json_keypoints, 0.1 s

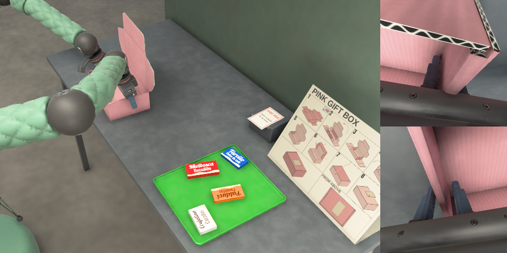R 806 -79 54, 21 1 -98, -1 100 1, 30. L 798 170 24, 38 0 -93, -1 100 0, 16. Base. Camera 438 -1348 1077, 33 67 -66, 90 -45 -1
{"right": {"points": [781.1, -80.5, 171.8, 806.2, -104.3, 54.1, 805.6, -54.1, 54.6]}, "left": {"points": [753.1, 169.2, 135.0, 798.2, 187.3, 23.8, 798.7, 151.7, 23.9]}, "base": [0.0, 0.0, 0.000]}

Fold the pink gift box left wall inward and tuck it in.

{"right": {"points": [781.5, -80.6, 172.1, 806.6, -109.4, 54.5, 805.9, -49.2, 54.9]}, "left": {"points": [751.5, 168.5, 124.3, 802.3, 191.8, 16.0, 803.0, 148.3, 15.6]}}
